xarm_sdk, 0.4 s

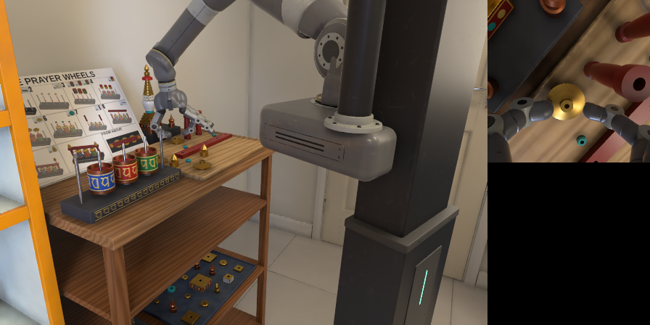R 743 5 31, 5 -18 -98, -53 -84 13, 36, tips 0 -31 158, 30 125 157, 0 28 160, -30 123 158. Base. Camera -381 669 396, 71 -62 -34, -65 -76 2
arm.set_servo_cartesian([742.8, 5.2, 30.6, 172.5, -7.9, -31.3])
arm.set_gripper_position(203)
arm.move_thumb(0.0, -31.2, 158.0)
arm.move_index(30.3, 125.2, 156.6)
arm.move_middle(0.0, 28.5, 159.6)
arm.move_ring(-30.3, 123.1, 157.5)
base.move(0.0, 0.0, 0.0)

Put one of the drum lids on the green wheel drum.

arm.set_servo_cartesian([742.9, 5.0, 27.4, 172.6, -8.0, -31.2])
arm.set_gripper_position(156)
arm.move_thumb(0.0, -27.2, 157.9)
arm.move_index(30.3, 124.4, 157.7)
arm.move_middle(0.0, 22.3, 159.0)
arm.move_ring(-30.3, 123.2, 158.2)
